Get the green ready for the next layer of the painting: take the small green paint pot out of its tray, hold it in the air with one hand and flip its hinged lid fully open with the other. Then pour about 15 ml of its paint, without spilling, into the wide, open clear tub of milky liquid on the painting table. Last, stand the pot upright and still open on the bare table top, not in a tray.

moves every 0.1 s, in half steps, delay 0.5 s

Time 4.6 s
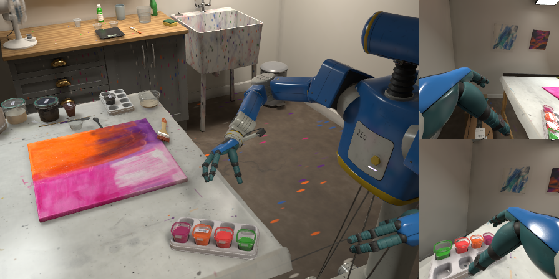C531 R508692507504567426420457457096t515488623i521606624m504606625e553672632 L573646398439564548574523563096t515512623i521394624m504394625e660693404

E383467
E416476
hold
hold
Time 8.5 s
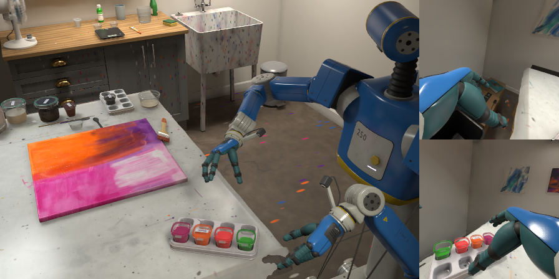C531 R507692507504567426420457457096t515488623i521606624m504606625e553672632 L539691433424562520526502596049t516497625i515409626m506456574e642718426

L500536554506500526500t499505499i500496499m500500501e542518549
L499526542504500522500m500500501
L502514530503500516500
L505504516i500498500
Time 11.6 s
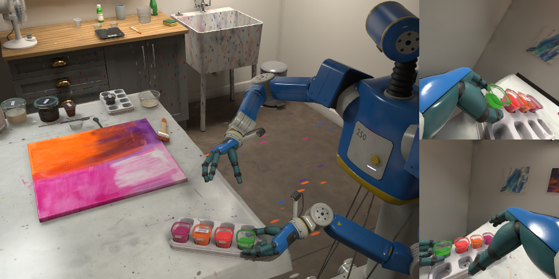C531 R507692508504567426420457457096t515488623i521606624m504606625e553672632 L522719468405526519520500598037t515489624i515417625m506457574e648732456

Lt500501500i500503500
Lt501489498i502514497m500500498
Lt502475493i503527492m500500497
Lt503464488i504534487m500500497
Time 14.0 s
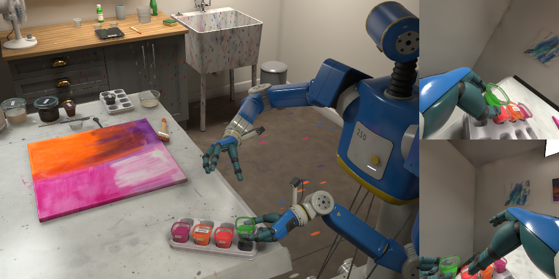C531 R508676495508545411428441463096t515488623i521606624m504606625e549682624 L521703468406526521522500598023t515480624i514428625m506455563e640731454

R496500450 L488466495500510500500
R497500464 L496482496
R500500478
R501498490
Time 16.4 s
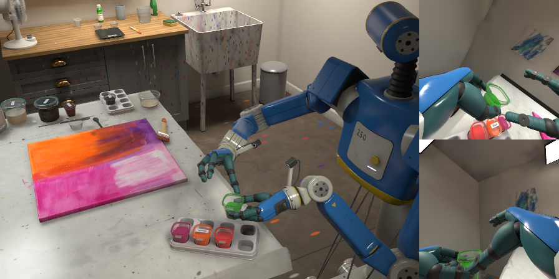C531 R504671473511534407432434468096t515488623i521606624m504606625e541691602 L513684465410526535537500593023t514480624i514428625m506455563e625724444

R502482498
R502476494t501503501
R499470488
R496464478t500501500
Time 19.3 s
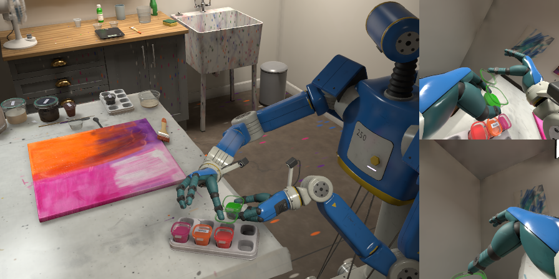C531 R493666443511534407433434468096t516489624i521606624m504606625e531683571 L513684465410526536537499593023t514479624i514428625m506455563e625724444

R493474585506508496500t502501501
R490482599509510493500
R490492603511512493500t501500500e510478592
R490508601513514491500e517484589
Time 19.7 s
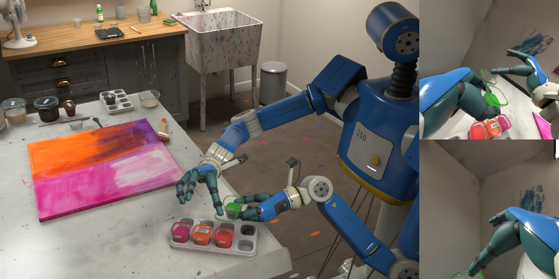C531 R492664446510535407432434468096t513487622i521606624m504606625e531682574 L513684465410526536537500593023t513479624i514428625m506455563e625724444

R490522599513516491500e525492584
R490530597513516491500e531496582
R490538595513516491500e533492580
R492540593515516491500e534486575
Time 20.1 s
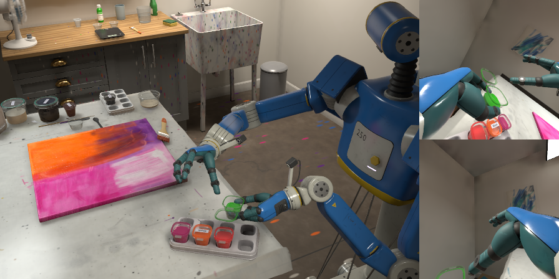C531 R489661466505541409427439469096t515488623i521606624m504606625e532679593 L513684465410526535537500593023t513479624i514428625m506455563e625724444

R492540595515518491500e538484575 L502496500
R492540595515518491500
R492542593515518489500
R490540595515516489500
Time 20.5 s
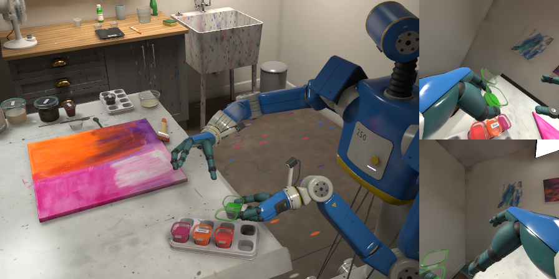C531 R487666484499548412421446472096t515488623i521606624m504606625e536678606 L513684465410526535537500593023t513479624i514428625m506455563e625723444

R490540593513516491500
R491538589513516491500
R492534579513516491500
R495524561511512493500 Lt505464487
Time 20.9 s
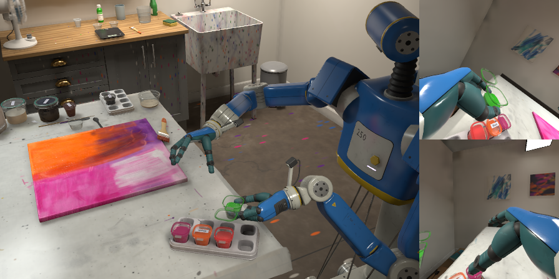C531 R484675504491557418414454477096t515488623i521606624m504606625e544676621 L513684465410526535537500593023t513479624i514428625m506455563e625723444

R497516542508508495500
R500510522
R501502508
hold
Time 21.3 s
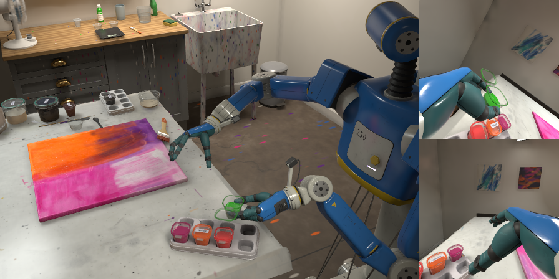C531 R482685524486565426408463485096t515488623i521606624m504606625e554669635 L513684466410526535537500593023t513479624i514428625m506455563e625723444

hold
hold
B500499500
B500494498
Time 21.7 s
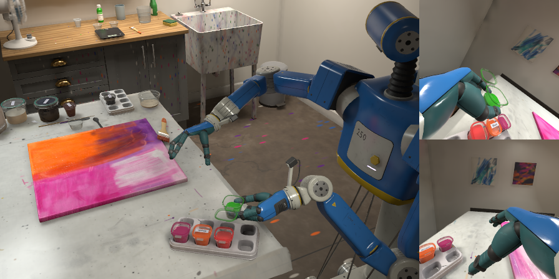C531 R481688530485568428407466487096t515488623i521606624m504606625e557666637 L513684465410526535537500593023t514479624i514428625m506455563e625723444

B501488497
B501481495
R499500508 B502475493
B502468491
B502462490
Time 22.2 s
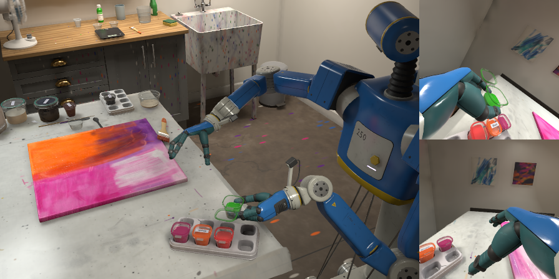C531 R481688531485568428407466487096t515488623i521606624m504606625e557666638 L513684466410526535537500593023t514479624i514428625m506455563e625723444

B502457488
B502452486
B503446485
B503442484
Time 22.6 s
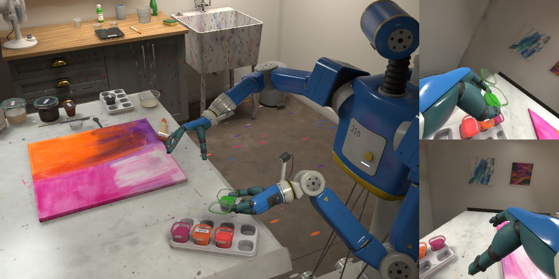C531 R477687540484568429407466488096t515488623i521606624m504606625e556666645 L508684474411526537538500592023t514479624i514428625m506455563e621723451

B503437482
B503433481
B503429480
B503428480
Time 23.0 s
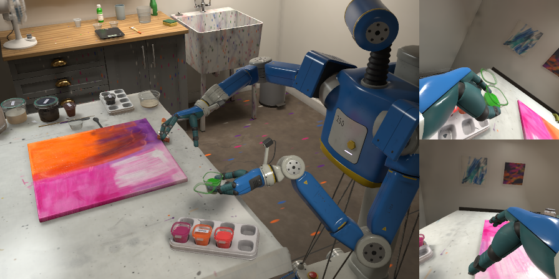C531 R469688566481568430406466492096t515488623i521606624m504606625e551666669 L497684500412526541542500591023t514479624i514428625m506455563e607723472

B503425479
B504424478
B504422478
B503423478
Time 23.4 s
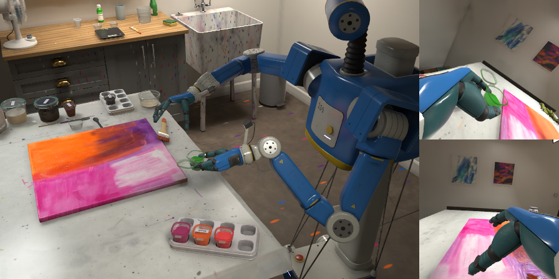C531 R459688600477568431406466497096t515488623i521606624m504606625e547666698 L484684532415526545547500588023t514479624i514428625m506455563e593723499

B503423478
B503422478
B504423479
B503425479
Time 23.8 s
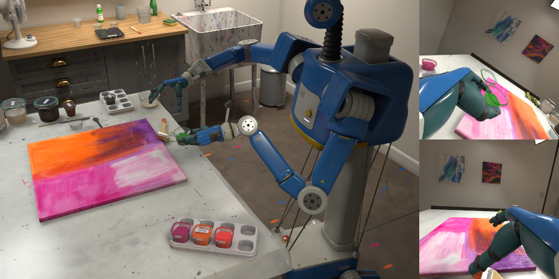C531 R451688635474568432406466502096t515488623i521606624m504606625e545666724 L472684566417526550551500586023t514479624i514428625m506455563e581723522

B503428479
B503430480
B503433481
B503438483
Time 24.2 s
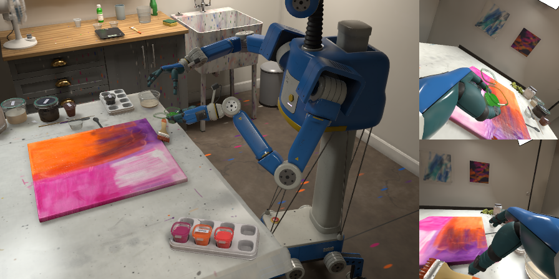C531 R445688676469568433406466508096t515488623i521606624m504606625e543666759 L461684605421526555557500582023t514479624i514428625m506455563e567723555

B503442484
B503446485
B502452486
B502457488
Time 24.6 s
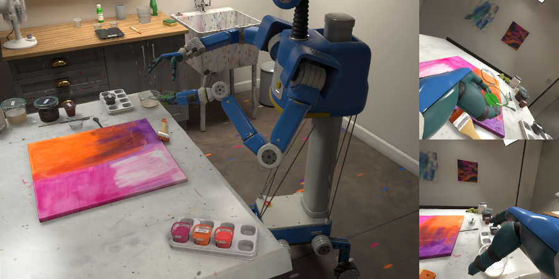C531 R441688719465568436407466514096t515488623i521606624m504606625e545666799 L453684647424526560562500579023t514479624i514428625m506455563e554723594

B502463489
B502469491
B501475493
B501482495
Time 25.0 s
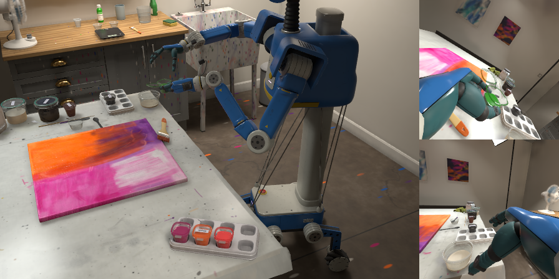C531 R439688745463568437408466518096t515488623i521606624m504606625e546666818 L449684673427526562565500576023t514479624i514428625m506455563e549723613

B501488496
hold
hold
hold
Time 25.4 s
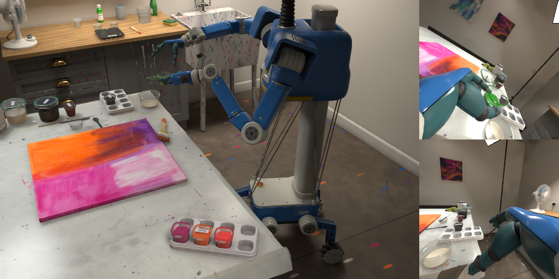C531 R439688765461568438408466520096t515488623i521606624m504606625e549666838 L446684693429526565567500574023t514479624i514428625m506455563e544724633

hold
hold
hold
hold
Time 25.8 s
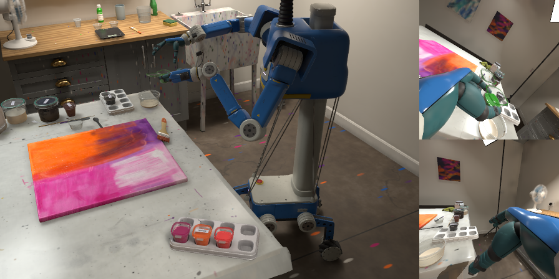C531 R440688769460568438408466521096t515488623i521606624m504606625e549666841 L446684697429526565568500574023t514479624i514428625m506455563e543724636

hold
Lt505464487
hold
hold
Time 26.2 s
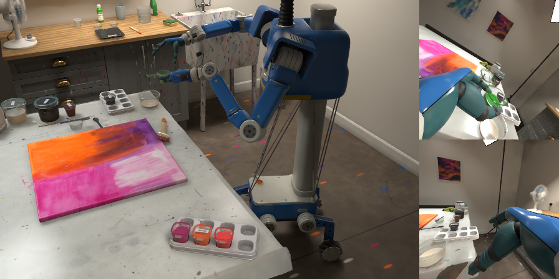C531 R440688769460568439408466521096t515488623i521606624m504606625e549666841 L446684697429526565568500574023t514479624i514428625m506455563e543723636

L494502501496500500500
L482510504491498500500
L462522509485496501500
L447532514480494501500
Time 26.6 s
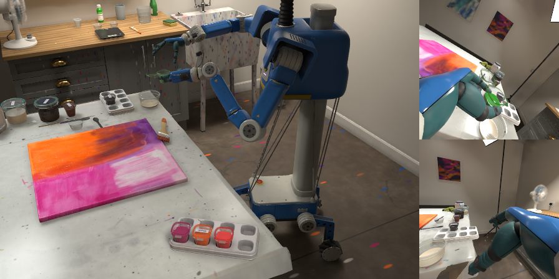C531 R440688769460568438408466521096t515488623i521606624m504606625e549666841 L446684697429526565568500574023t514479624i514428625m506455563e543723636

L434540521473492500500e457480516
L433544521466492499500
L443540521463494498500
L458534518463496498500
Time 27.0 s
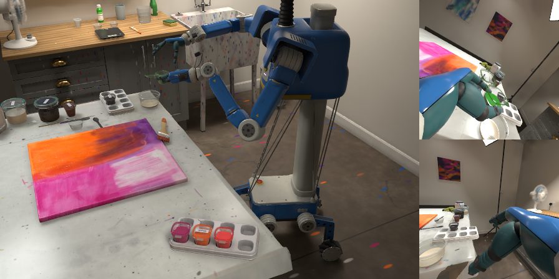C531 R440688769460568439408466521096t515488623i521606624m504606625e549666841 L442687698428530563567504574023t515479624i514428625m506455563e541723637

L477524516465498497500t504462486i507538485
L491516513470498497500
L499506507479500497500
L501504506486500498500
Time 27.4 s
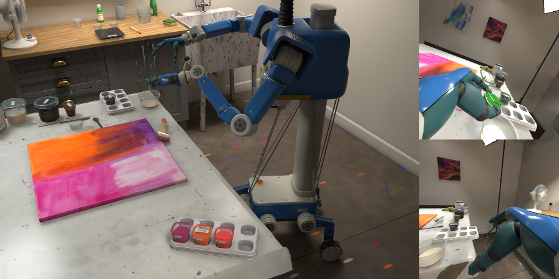C531 R439688769460568439408466521096t515488623i521606624m504606625e549666841 L430695701426541553563518575023t515479624i514428625m506455563e534719640

hold
hold
hold
hold
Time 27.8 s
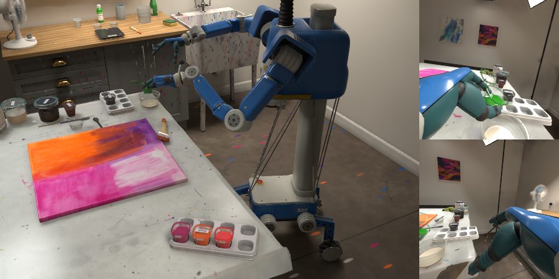C531 R440688769460568438408466521096t515488623i521606624m504606625e549666841 L425701705426554540563534570023t515479624i514428625m506455563e528715643

hold
hold
hold
hold
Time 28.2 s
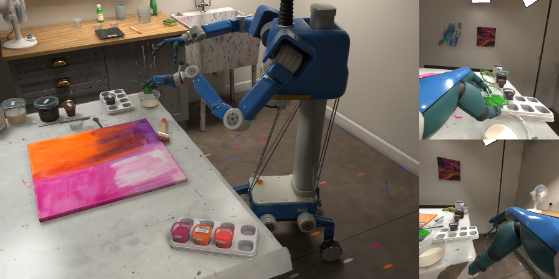C531 R440688769460568438408466521096t515488623i521606624m504606625e549666841 L425701705426556538563536569023t515479624i514428625m506455563e527715644

hold
hold
hold
hold
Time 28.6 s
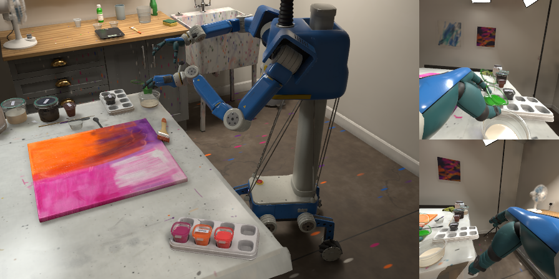C531 R440688769460568438408466521096t515488623i521606624m504606625e549666841 L425701705426556539563536569023t515479624i514428625m506455563e527715644

hold
hold
hold
hold
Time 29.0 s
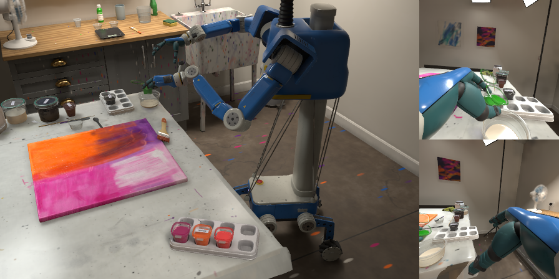C531 R440688769460568438408466521096t515488623i521606624m504606625e549666841 L425701705426556539563536569023t515479624i514428625m506455563e527715644

hold
hold
hold
hold
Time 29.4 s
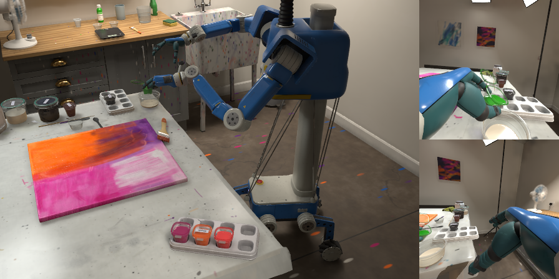C531 R440688769460568438408466521096t515488623i521606624m504606625e549666841 L425701705426556539563536569023t515479624i514428625m506455563e527715644

hold
hold
hold
L504496498496500500500
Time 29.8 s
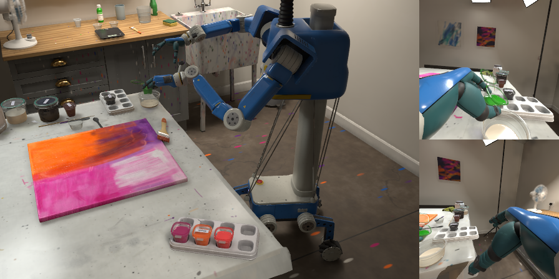C531 R440688769460568438408466521096t515488623i521606624m504606625e549666841 L425701705426556539563536569023t515479624i514428625m506455563e527715644

L502496499488500499500e487490495
L503494501479500497500
L501494502471500496500
L502494504467500496500
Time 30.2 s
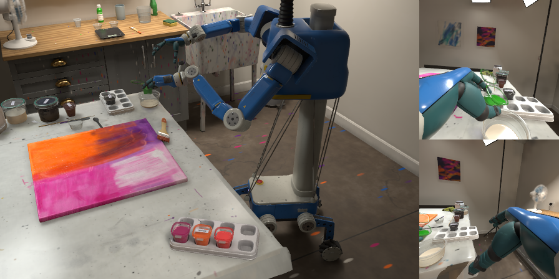C531 R440688769460568438408466521096t515488623i521606624m504606625e549666841 L425701705426556539563536569023t515479624i514428625m506455563e527715644

L502496504467500496500
L504496503469500495500
L502498504470500497500
L502498504471500496500e479478503
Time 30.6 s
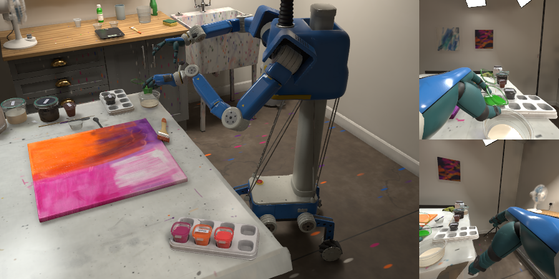C531 R440688769460568438408466521096t515488623i521606624m504606625e549666841 L425701705427560533564542565023t515479624i514428625m506455563e525714643

L502498504474500497500
L502498504479500497500
L503500501486500498500
L503496501493500499500
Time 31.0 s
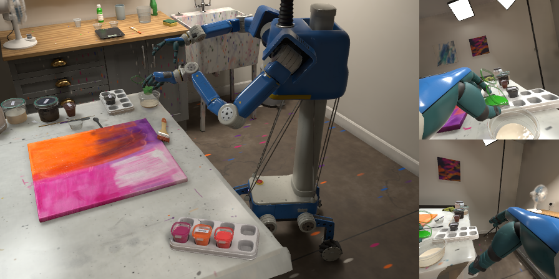C531 R440688769460568438408466521096t515488623i521606624m504606625e549666841 L425702706429569516565555552023t515479624i514428625m506455563e520710644

L502496499497500499500
hold
hold
hold
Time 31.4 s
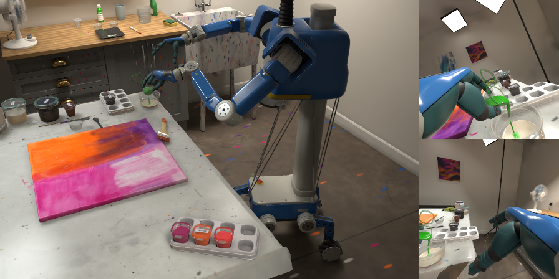C531 R440688769460568438408466521096t515488623i521606624m504606625e549666841 L425702706431572505566561543023t515479624i514428625m506455563e518706645

hold
hold
hold
hold
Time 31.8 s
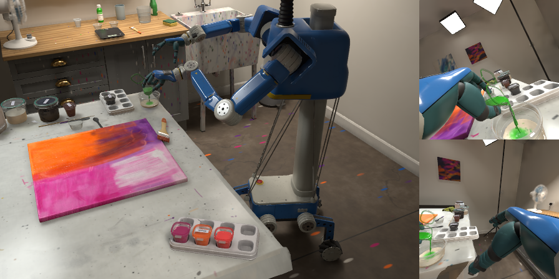C531 R440688769460568438408466521096t515488623i521606624m504606625e549666841 L425702706431572504567561543023t515479624i514428625m506455563e517706645

hold
hold
hold
hold
